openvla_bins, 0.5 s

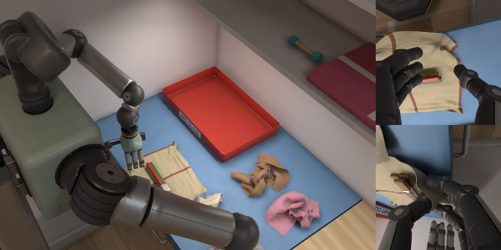R -122 274 1554, -13 14 98, -86 47 -18, 0, tips 0 -4 142, 23 -8 143, 0 9 150, -23 -7 143. L -207 129 1638, -1 68 73, -29 -70 65, 45, tips 0 32 145, 23 -31 146, 0 -31 147, -23 -31 147. Base. Camera 1349, 1 -69 -73

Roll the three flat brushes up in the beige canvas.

128 128 128 128 128 128 0 128 128 128 128 128 128 128 128 128 128 128 128 120 127 132 128 104 101 93 128 128 128 128 128 128 128 128 128 128 128 128 128 128 128
